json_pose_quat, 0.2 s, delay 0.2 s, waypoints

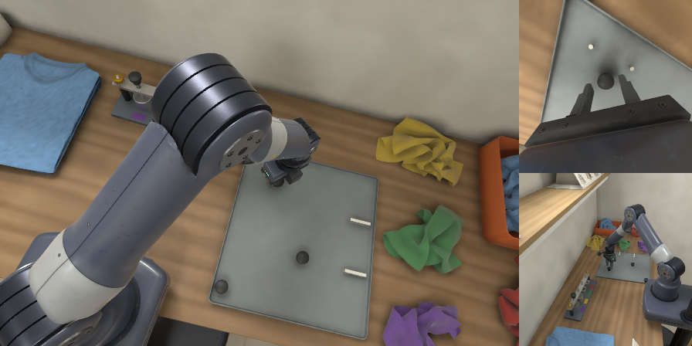R 466 -273 45, 0 1 -100, 74 -67 0, 48. Base. Camera 140 -228 812, 39 1 -92, 28 -95 11
{"arm": {"position": [0.466, -0.273, 0.045], "rotation": [0.004, -0.915, -0.404, -0.002], "gripper": 0.048}, "base": [0.000, 0.000, 0.000]}

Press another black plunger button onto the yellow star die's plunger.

{"arm": {"position": [0.466, -0.274, 0.027], "rotation": [0.003, -0.915, -0.404, -0.002]}, "base": [0.001, 0.000, 0.001]}
